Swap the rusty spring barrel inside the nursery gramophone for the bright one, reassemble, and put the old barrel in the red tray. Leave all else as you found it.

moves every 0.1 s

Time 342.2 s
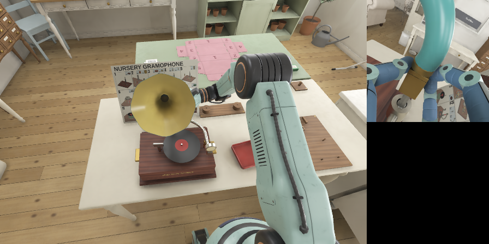C554 R483633371404503471471505596013t500473645i503507642m494508643e547566333 E492554

R500505500
R500504500
R500505500
R500506500
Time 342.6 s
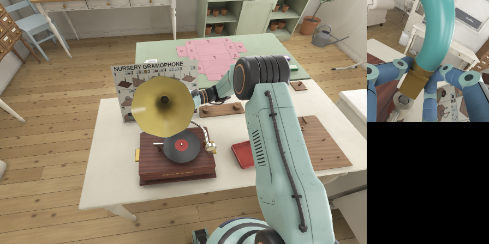C554 R484635372404503471471505596013t500473645i503507642m494507643e547567334 E492554

R499506500
R499505500
R500505500
R500505499
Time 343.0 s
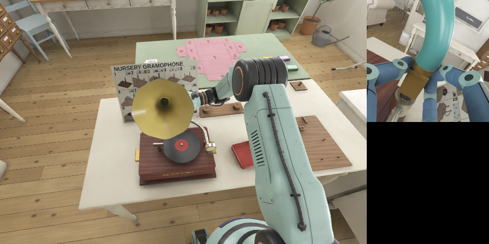C554 R484638372404503471471505596013t500473645i503507642m494507643e547569334 E492554

R500505499
R499505500
R500506500
R500506500
